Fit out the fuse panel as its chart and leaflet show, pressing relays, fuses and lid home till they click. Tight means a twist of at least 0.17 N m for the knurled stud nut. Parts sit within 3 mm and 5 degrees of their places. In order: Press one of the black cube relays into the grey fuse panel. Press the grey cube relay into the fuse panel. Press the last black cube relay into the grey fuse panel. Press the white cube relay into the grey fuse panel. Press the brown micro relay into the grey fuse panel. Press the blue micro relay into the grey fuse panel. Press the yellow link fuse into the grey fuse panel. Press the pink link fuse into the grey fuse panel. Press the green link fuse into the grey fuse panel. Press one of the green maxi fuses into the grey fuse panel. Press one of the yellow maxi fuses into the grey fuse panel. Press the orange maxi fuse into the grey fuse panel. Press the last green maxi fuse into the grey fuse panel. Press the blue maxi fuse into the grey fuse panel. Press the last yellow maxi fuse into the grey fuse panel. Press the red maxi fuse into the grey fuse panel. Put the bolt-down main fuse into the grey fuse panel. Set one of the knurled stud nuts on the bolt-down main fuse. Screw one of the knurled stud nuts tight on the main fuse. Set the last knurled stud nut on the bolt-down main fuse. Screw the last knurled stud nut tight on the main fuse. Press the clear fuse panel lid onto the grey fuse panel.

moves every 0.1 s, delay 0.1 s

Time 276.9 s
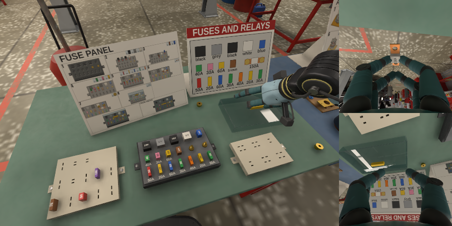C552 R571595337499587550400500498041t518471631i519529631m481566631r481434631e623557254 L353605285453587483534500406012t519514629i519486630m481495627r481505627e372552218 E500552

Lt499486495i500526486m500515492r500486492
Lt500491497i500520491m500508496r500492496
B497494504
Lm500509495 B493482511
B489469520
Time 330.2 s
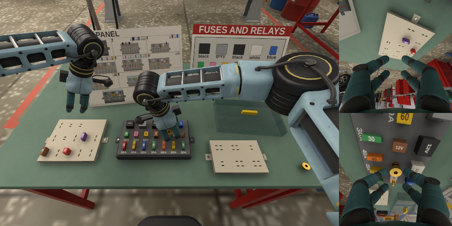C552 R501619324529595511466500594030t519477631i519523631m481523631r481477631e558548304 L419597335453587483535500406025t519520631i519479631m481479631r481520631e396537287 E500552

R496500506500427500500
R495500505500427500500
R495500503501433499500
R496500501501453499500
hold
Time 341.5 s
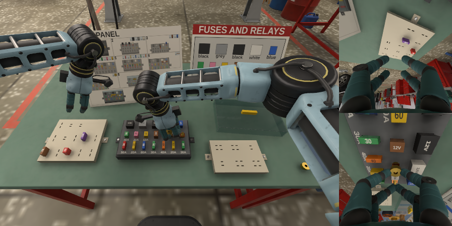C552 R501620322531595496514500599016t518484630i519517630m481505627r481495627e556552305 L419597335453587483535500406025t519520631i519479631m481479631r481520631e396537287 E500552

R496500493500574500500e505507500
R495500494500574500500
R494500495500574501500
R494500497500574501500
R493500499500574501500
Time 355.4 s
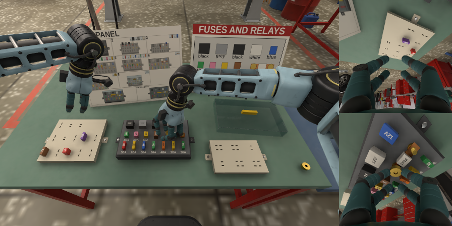C552 R493620320475595482560500420021t519482631i519520631m481512629r481487629e577554301 L419597335453587483535500406025t519520631i519479631m481479631r481520631e396537287 E500552

Rt500507497i500487495m500492497r500508497
Rt500520492i500470486m500474486r500525487
Rt500528485i500459474m500464474r500536475
Rt500527485i500459473
Rt499527485i500459473m500471478r500529478
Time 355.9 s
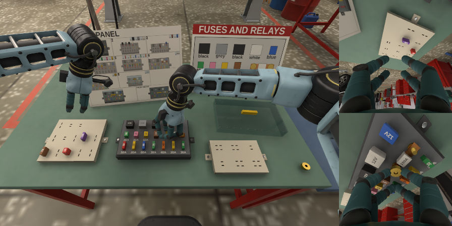C552 R493620320475595481560500420017t519485629i519518630m481504627r481495627e577554301 L419597335453587483535500406025t519520631i519479631m481479631r481520631e396537287 E500552

hold
R501499499500501500500t499526486
R501499500500510500500
R500499501500520500500
R500499502500528500500
R500498502500531501500
R500499503500533501500
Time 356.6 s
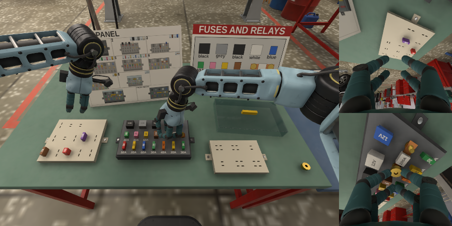C552 R493620321472595487542500409016t518485629i519517630m481504627r481495627e579553301 L419597335453587483535500406025t519520631i519479631m481479631r481520631e396537287 E500552

R500499503500533501500
R500499503500533500500
R501499503500532500500
R500499502500524500500
hold
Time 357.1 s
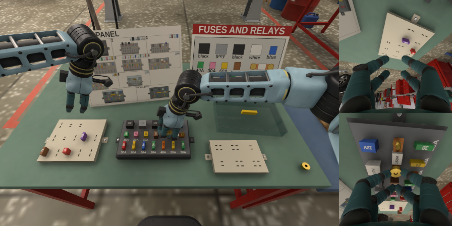C552 R493620323469595500500500400016t516484630i519517630m481504627r481495627e581551300 L419597335453587483535500406025t519520631i519479631m481479631r481520631e396537287 E500552

hold
hold
hold
Rt503527485i499460473
Ri498460473
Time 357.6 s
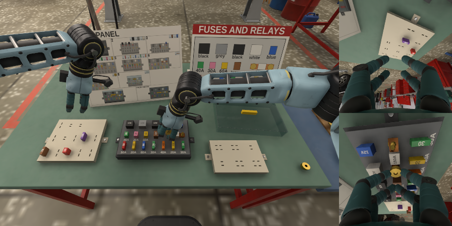C552 R493620323469595502493500400017t516484630i519517630m481504627r481495627e581551300 L419597335453587483535500406025t519520631i519479631m481479631r481520631e396537287 E500552

Ri498460473
R501499500501507500500i498460473
R501499501501516500500i498460473e499493500
R501499502500525500500i498460473
R501499503500530500500i498459473
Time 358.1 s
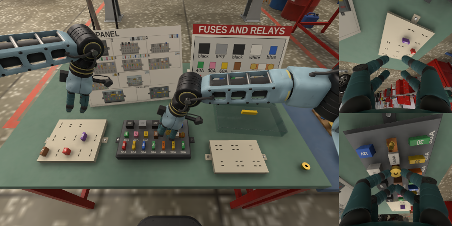C552 R493620324470595506481500402017t517484630i519517630m481504627r481495627e581549300 L419597335453587483535500406025t519520631i519479631m481479631r481520631e396537287 E500552

R501499503500527501500i497459473
R497499502501518501500t500524487i497460472
Rt500524488i497460473
Ri497460473
Ri497460473
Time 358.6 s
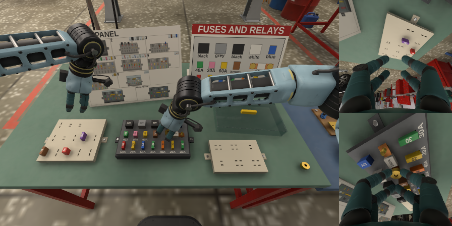C552 R494620325472595513459500409014t519486629i519516630m481504627r481495627e580548300 L419597335453587483535500406025t519520631i519479631m481479631r481520631e395537288 E500552

R496499502500501500500i497460473
Ri497460473
Rt500524487i497460473
Rt500519491i498468482m500477485r500523485
Rt500507498i499488496m500492496r500508496
Rt500499500i500501500m500501500r500499500
Rt500497500i500503500m500503500r500497500
Rt500495500i500504500m500505500r500495500
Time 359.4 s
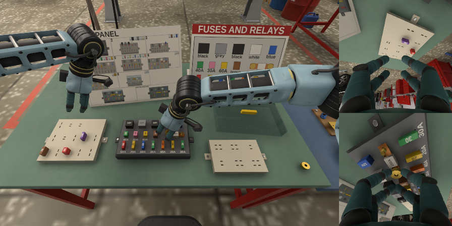C552 R494620325472595513458500409019t519485630i519520631m481506627r481493627e580548300 L419597335453587483535500406025t519520631i519479631m481479631r481520631e395537288 E500552

Rt500489501i500508500m500515502r500486502
Rt500489501i500509500m500516503r500485503
Rt500494501i500504500m500514503r500487503
Rm500509502r500492502
Rt500499501i500498500r500495501
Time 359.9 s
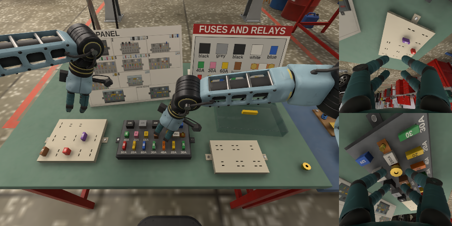C552 R493620325472595513458500409038t519474630i519528631m481522630r481478630e581548300 L419597335453587483535500406025t519520631i519479631m481479631r481520631e396537287 E500552

R500500499
Rm500502500
R501498499
R502489498
R507479497
R522476493500498501500
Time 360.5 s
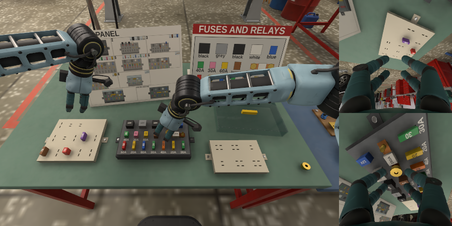C552 R494617325472595513458500409037t519473631i519526631m481526631r481474631e582546299 L419597335453587483535500406025t519520631i519479631m481479631r481520631e396537287 E500552

R541479489500495501500
R557487485501494502500
R566493483501493502500e560499459
R569498482500493501500
R570499482500492501500
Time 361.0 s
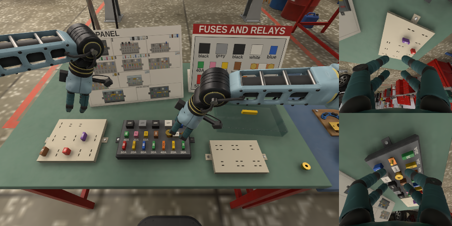C552 R511612321469594513464501407037t519473631i519526631m481527631r481474631e602545287 L419597335453587483535500406025t519520631i519479631m481479631r481520631e395537287 E500552

R570500481500492501500
R570500481500492501500
R570501481500493501500
R570501481500493501500
R571501481500492501500
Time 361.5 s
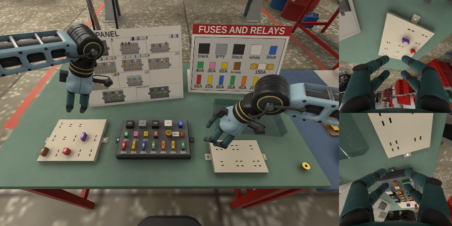C552 R539612314466593510473501404037t519473631i519526631m481527631r481474631e620550261 L419597335453587483535500406025t519520631i519479631m481479631r481520631e395537287 E500552

R571500482500492501500
R571500482500492501500
R570500482499493501500
R570500481499493501500
R570500481500493501500e497510455
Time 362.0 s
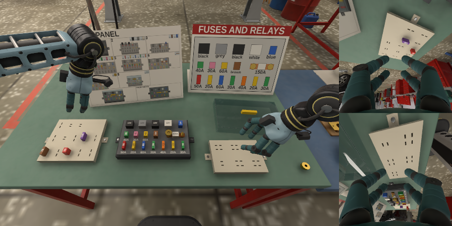C552 R566612307463592507483500401037t519473631i519526631m481527631r481474631e625555235 L419597335453587483535500406025t519520631i519479631m481479631r481520631e395537287 E500552

R571500481500492501500e496511461
R570500482500492501500
R570501481500492500500
R569503482500492500500
R564511483499493500500
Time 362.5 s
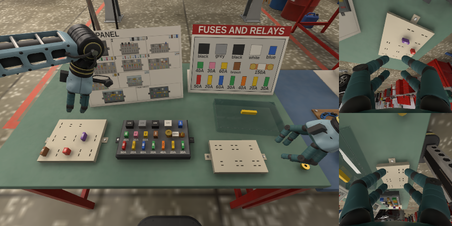C552 R594612301460592503493501400037t519473631i519526631m481527631r481474631e623558222 L419597335453587483535500406025t519520631i519479631m481479631r481520631e395537288 E500552

R555520485499494501500e499502496
R537528489e500502501
R521531494e501502505
R508524497
hold
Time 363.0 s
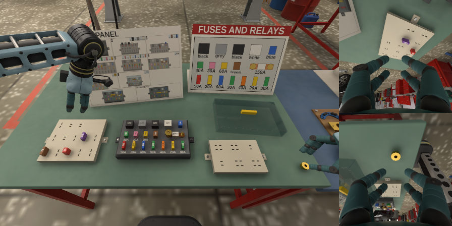C552 R611621297458591500500500400037t519473631i519526631m481527631r481474631e623558222 L419597335453587483535500406025t519520631i519479631m481479631r481520631e395537288 E500552

hold
hold
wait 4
R498499500
hold
hold
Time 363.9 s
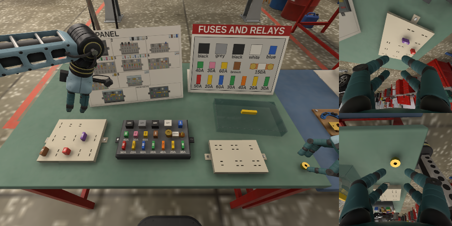C552 R611623297459591500500500400037t519473631i519526631m481527631r481474631e623558222 L419597335453587483535500406025t519520631i519479631m481479631r481520631e395537288 E500552

hold
hold
R499505499
R499510499500499499500
R499515499
R499516499
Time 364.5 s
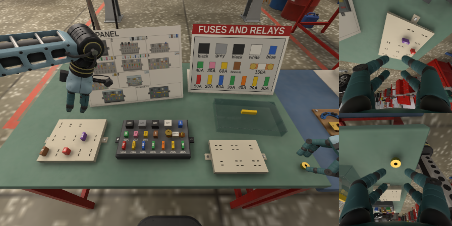C552 R611625297459591500500500400037t519473631i519526631m481527631r481474631e623558223 L419597335453587483535500406025t519520631i519479631m481479631r481520631e395537288 E500552

R499516499
R499514499
R499510499
hold
hold
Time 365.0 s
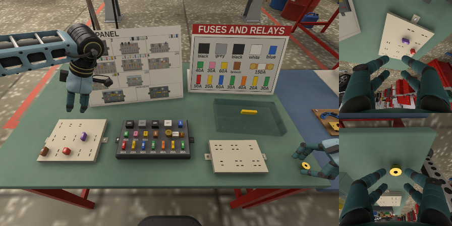C552 R611631297459591499501500400037t519473631i519526631m481527631r481474631e623558224 L419597335453587483535500406025t519520631i519479631m481479631r481520631e395537287 E500552

hold
hold
Rt500512499i500489500m500489500r500511500
Rt500512499
Rt500512500i500489500m500489500r500511500
Rt500502499i500495498m500496498r500504498
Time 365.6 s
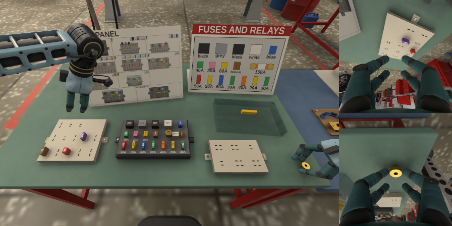C552 R611631297460591500500500400021t519482631i519520631m481518631r481482631e623558224 L419597335453587483535500406025t519520631i519479631m481479631r481520631e395537288 E500552

Rt500512494i500478490m500482491r500518491
Rt500523487i500464479m500469481r500531481
Rt500527484i500460473m500467477r500533477
Rt500525487m500475483r500524483
R499492499t500525487i500458472m500474482r500526482
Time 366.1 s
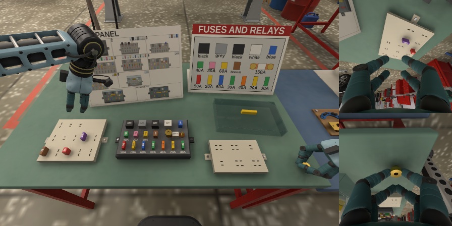C552 R611631297460591500500500400016t519485629i519518630m481505625r481495625e623557224 L419597335453587483535500406025t519520631i519479631m481479631r481520631e395537287 E500552

R499481499
R499465499
R498449499e498503492
R487447502
R467457507
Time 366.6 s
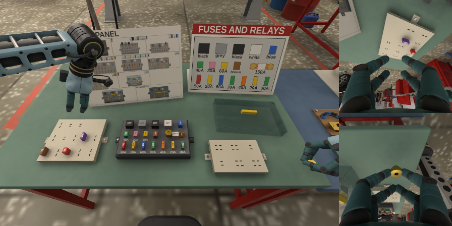C552 R611620297460592500500500400016t519485629i519518631m481505626r481496626e623558221 L419597335453587483535500406025t519520631i519479631m481479631r481520631e395537287 E500552

R448473512
R436486515
R430494517
R428498517
R427499517
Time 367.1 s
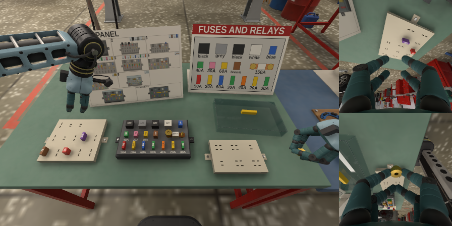C552 R590611302461592500500500400016t519485629i519518631m481505626r481496626e624556228 L419597335453587483535500406025t519520631i519479631m481479631r481520631e395537288 E500552

R427499516
R426499517
R426499517500500502500
R426499517e491488560 Le501501501
R427499517e486487563
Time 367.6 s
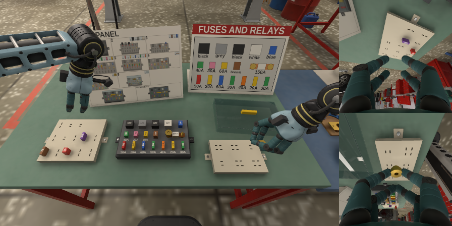C552 R562611309460592499501499400016t519485629i519518631m481505626r481496626e624553248 L419597335453587483535500406025t519520631i519479631m481479631r481520631e395537287 E500552

R428499517500501501500
R428499517
R427499517
R427499517t500524488i500458470
R428499516500500501500e457490559
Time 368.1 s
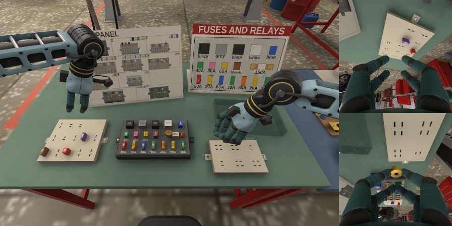C552 R534611317460592498500498400016t519485629i519518631m481505626r481496626e614548273 L419597335453587483535500406025t519520631i519479631m481479631r481520631e395537287 E500552

R430499516e453491554
R437500515
R449503512
R464504507501489501500
R481504501501469500500
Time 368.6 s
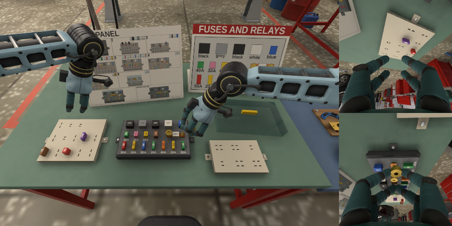C552 R509611322460592498501498400016t519485629i519518630m481505626r481496626e597545290 L419597335453587483535500406025t519520631i519479631m481479631r481520631e396537287 E500552

R492503497501450500500
R499502495501438501500
R502501493500434501500
R503501493500432501500
R504501494500431500500e459503518
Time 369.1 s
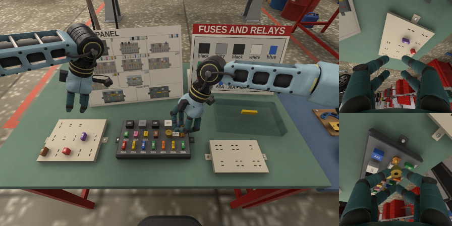C552 R506613321471592473565498424016t519485629i519518630m481505626r481496626e586551297 L419597335453587483535500406025t519520631i519479631m481479631r481520631e395537287 E500552

R505501495500431500500
R506501496500431500500
R506501497500431500500
R506501498501431499500
R507501500501431499500
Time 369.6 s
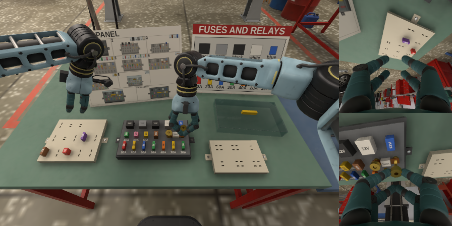C552 R509614319504591460600499509016t519485629i519518630m481505626r481496626e571551303 L419597335453587483535500406025t519520631i519479631m481479631r481520631e396537287 E500552

R507501501501431499500
R506500502501431499500
R505500503501431499500t499524489i501458470
R505500504500432499500e491487500
R503501505500432499500
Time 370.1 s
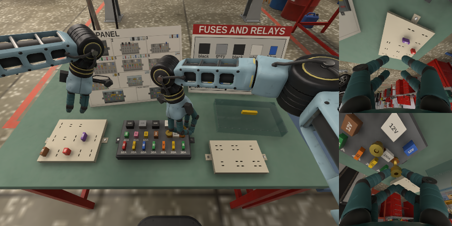C552 R512614321535592481551498586016t519485629i519517630m481505626r481496626e563549304 L419597335453587483535500406025t519520631i519479631m481479631r481520631e396537287 E500552

R502501506500431499500
R501501505500431500500
R500501505500431500500
R499501505500432500500
R498500504500432499500
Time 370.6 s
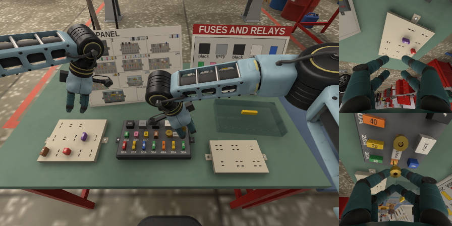C552 R513615324536592518460498592016t518484630i519517630m481505626r481496626e567543303 L419597335453587483535500406025t519520631i519479631m481479631r481520631e396537287 E500552

R497501503500434499500t500526487i501459471
R497502502500438499500
R497502501500450500500
R498501500500469500500
hold
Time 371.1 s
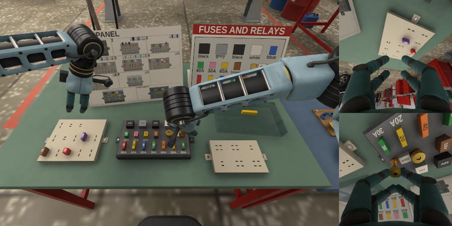C552 R511616327511591539405498532016t518484630i519517630m481505626r481496626e577541300 L419597335453587483535500406025t519520631i519479631m481479631r481520631e396537287 E500552

R500500499500495500500
hold
hold
R500500499
R500501499
R500502499499500500500
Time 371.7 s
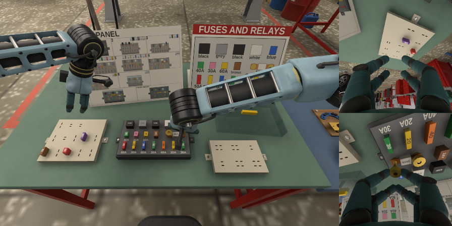C552 R510616327508591540403498524016t518484630i519517630m481505626r481496626e578541300 L419597335453587483535500406025t519520631i519479631m481479631r481520631e396537287 E500552

R501503499
R501504499
R501505499
hold
R500502499
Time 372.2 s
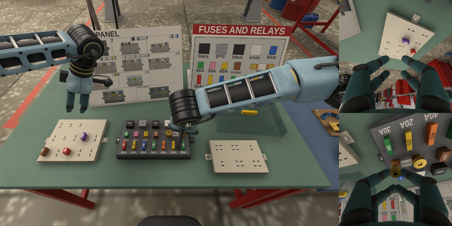C552 R510618327508592539403499524016t518484630i519517630m481505626r481496626e578542300 L419597335453587483535500406025t519520631i519479631m481479631r481520631e396537287 E500552

hold
hold
hold
hold
R501500499
